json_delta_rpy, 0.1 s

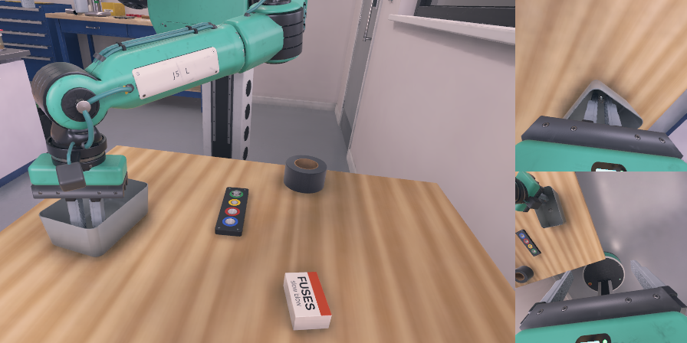R 575 -67 326, 0 0 -100, 0 -100 0, 110. L 794 142 27, 4 -5 -100, 48 -87 6, 13. Camera 1092 480 353, -85 -23 -47, -29 95 6

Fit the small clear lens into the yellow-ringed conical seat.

{"left": {"position": {"x": -1.2, "y": 1.2, "z": 13.7}, "grip": 0.09}}
